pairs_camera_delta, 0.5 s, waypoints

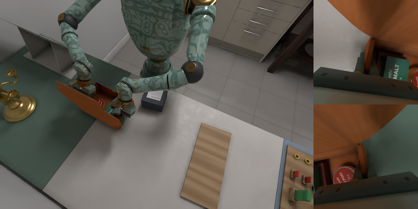R -397 -10 874, -23 79 56, -88 -41 22, 9. L -184 89 824, -24 79 57, -88 -42 21, 9. Base. Camera 803, 1 -47 -88

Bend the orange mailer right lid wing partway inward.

R: position x=+0 y=+0 z=+0 grip=+17 | L: position x=+0 y=+0 z=+0 grip=+17 | base forward=+0 left=+0 turn_left=+0.0
